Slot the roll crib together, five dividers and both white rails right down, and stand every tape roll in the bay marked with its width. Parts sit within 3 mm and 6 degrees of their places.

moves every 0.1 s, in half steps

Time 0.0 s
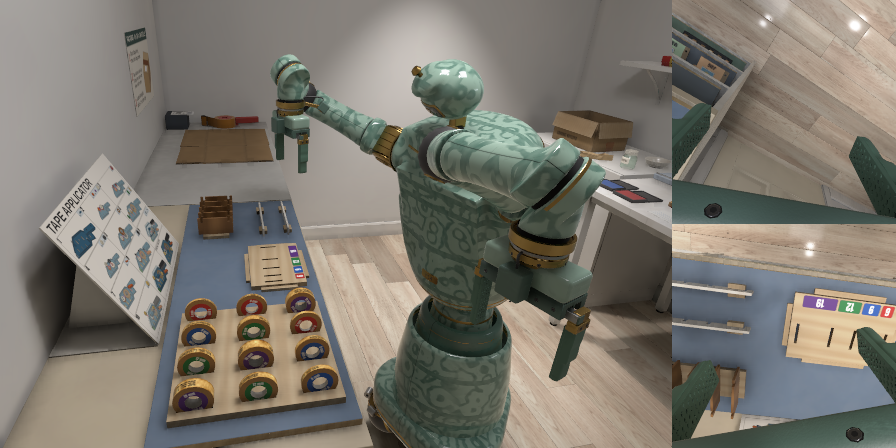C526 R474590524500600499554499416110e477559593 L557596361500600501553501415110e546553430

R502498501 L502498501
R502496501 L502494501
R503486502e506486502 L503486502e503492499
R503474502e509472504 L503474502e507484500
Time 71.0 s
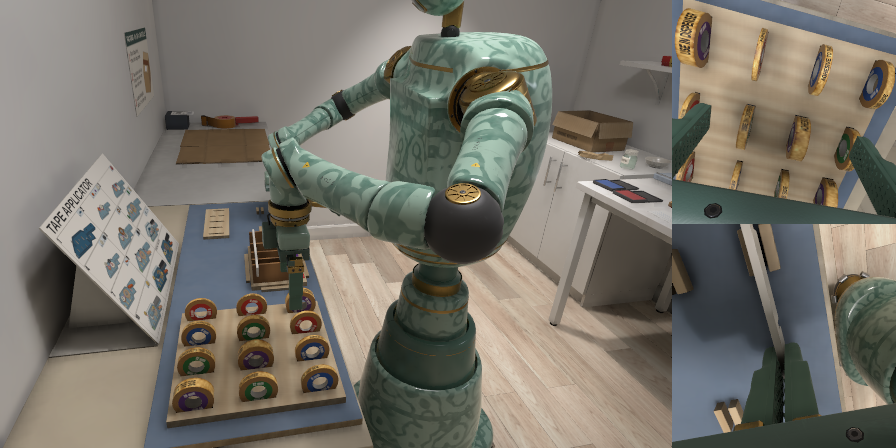C526 R466639560499600501598500519004e509568616 L483611416500600500521500402110e537556368

R505422462
R507446430
R510476402
R511494389
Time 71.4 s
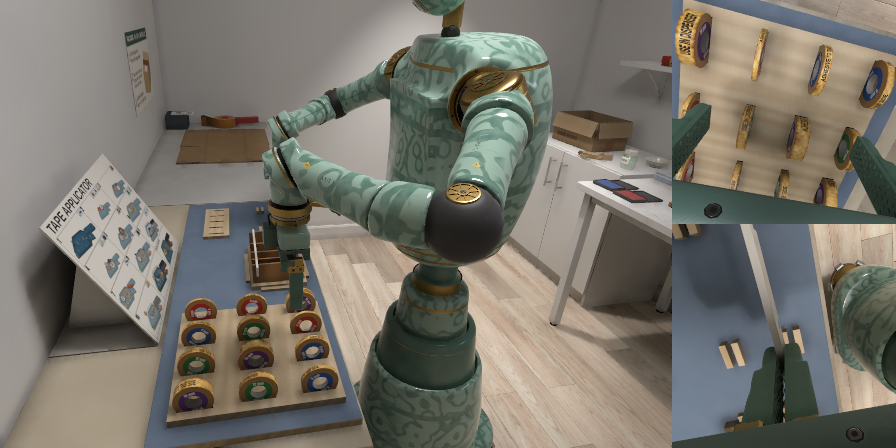C526 R467627546500600501598500519004e501568610 L483611416500600500521500402110e537556368

R511498386498500499500
R511500386
R513500387
R513498387e460524404
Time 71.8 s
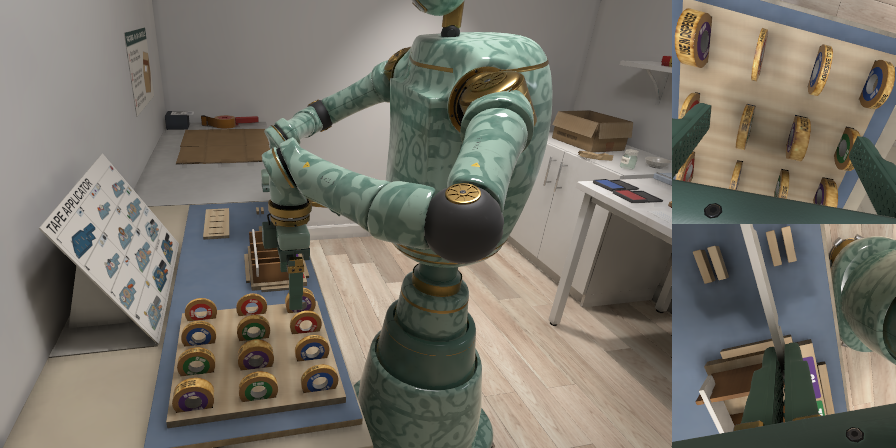C526 R469627522501600500598499519004e489574591 L483611416500600500521500402110e537556368

R511498389e466520401
R512500391e472514400
R510500398497498501500e480508406
R509502424e491508428
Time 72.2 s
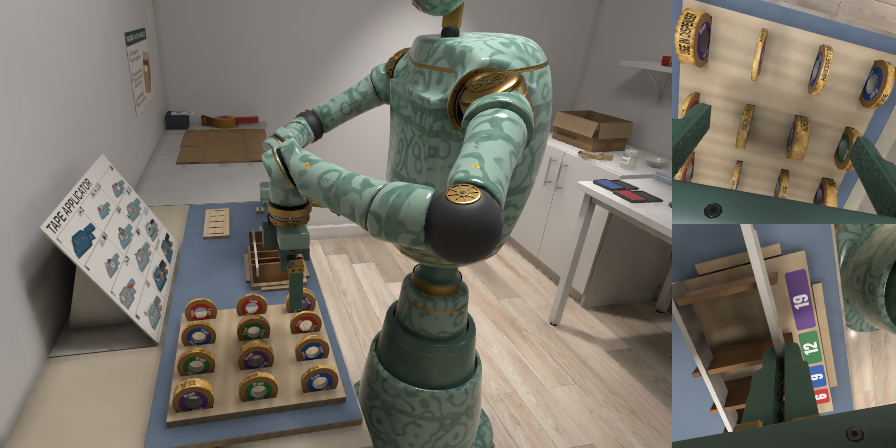C526 R472627499501600500598499520004e483577570 L483611416500600500521500402110e537556368

R506506453
R504506481
hold
hold
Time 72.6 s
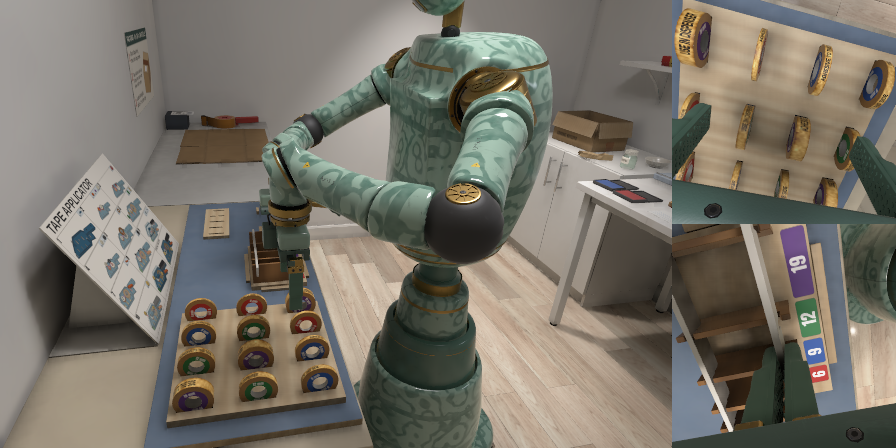C526 R472628492501600499598499520004e483578564 L483611416500600500521500402110e537556368

hold
R500504500
R500508500
R500512500
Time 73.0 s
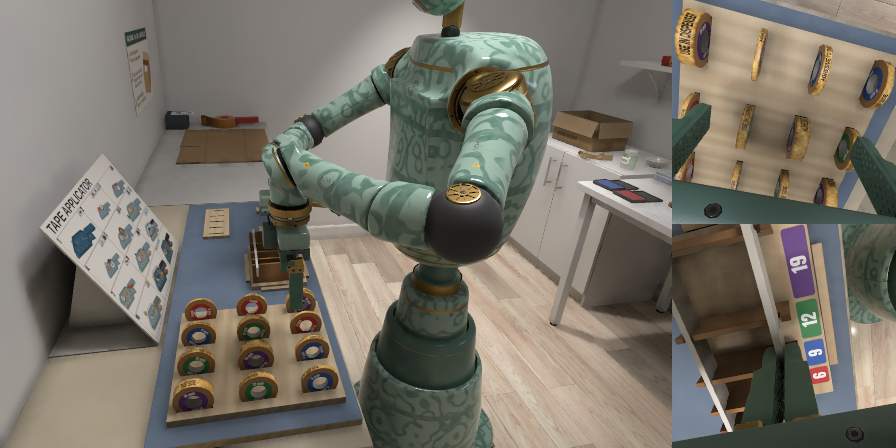C526 R472629492501600499598499520004e483579564 L483611416500600500521500402110e537556368

R502514501
R502514501
R500514500
R500512500
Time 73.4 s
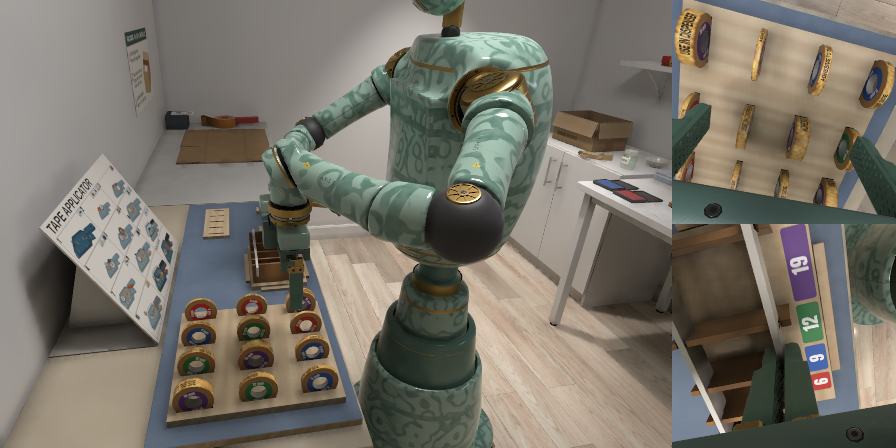C526 R472632492501600500598499520004e484580564 L483611416500600500521500402110e537556368

R500514500
R500516500
R502522501
R501522503502500501500
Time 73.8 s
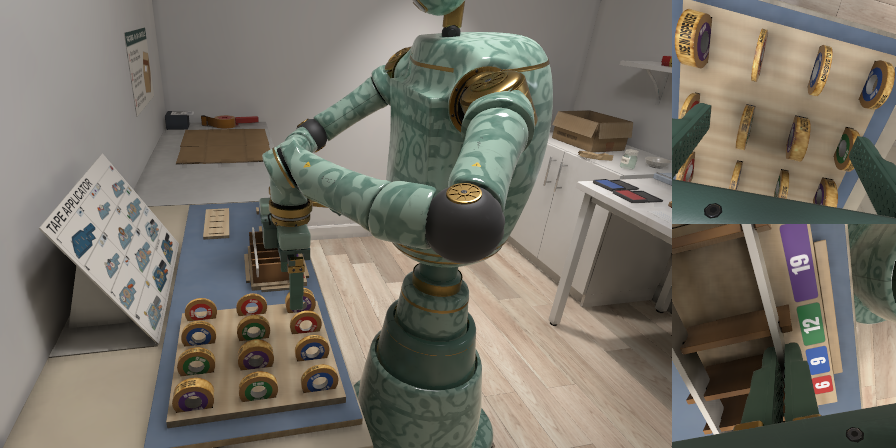C526 R472634492501600499598499520004e485581564 L483611416500600500521500402110e537556368

R501522503
R501522503
R501520503
hold
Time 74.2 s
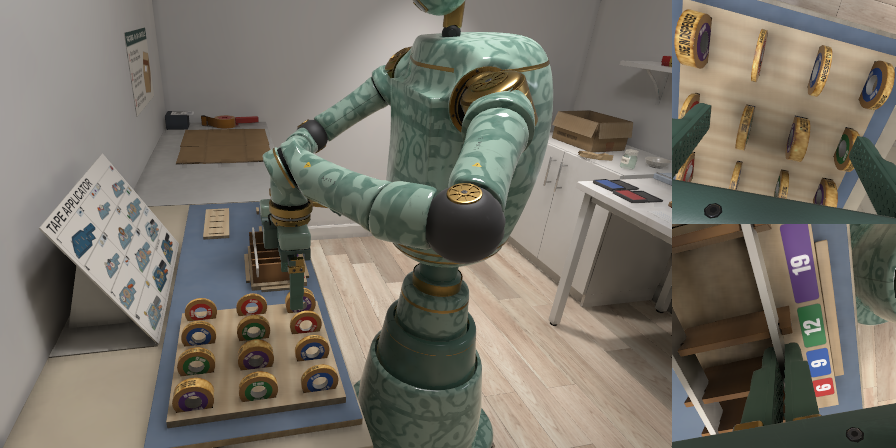C526 R472635492500600499598500520004e486582564 L483611416500600500521500402110e537556368

hold
R501512503
R501508503
R499506504
R500506507
